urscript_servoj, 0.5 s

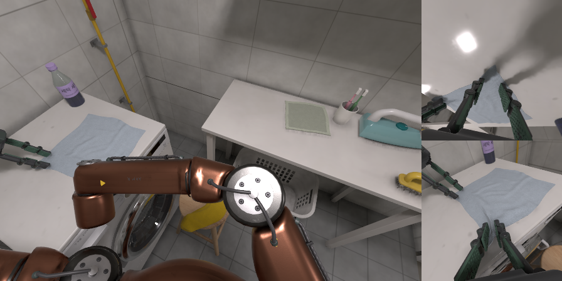R joints 133 -11 -76 75 -114 50 65, 321 509 873, 30 69 -65, 92 -40 -1, 17. L joints 74 139 -90 85 149 -75 -88, 292 756 875, 34 -30 -89, 65 76 0, 44. Torso joints 191. Camera 228 31 1477, 54 26 -80, 44 -90 0
servoj([2.3263, -0.1868, -1.3185, 1.3053, -1.9908, 0.8811, 1.1391]) # right
rq_move(224) # right
servoj([1.2995, 2.4180, -1.5754, 1.4751, 2.6060, -1.3167, -1.5361]) # left
rq_move(174) # left
set_torso([0.191])

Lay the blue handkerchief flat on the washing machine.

servoj([2.3575, -0.0482, -1.2625, 1.3938, -1.8776, 0.9354, 1.0505]) # right
rq_move(139) # right
servoj([1.2728, 2.4405, -1.4201, 1.4031, 2.5872, -1.4703, -1.4666]) # left
rq_move(140) # left
set_torso([0.190])
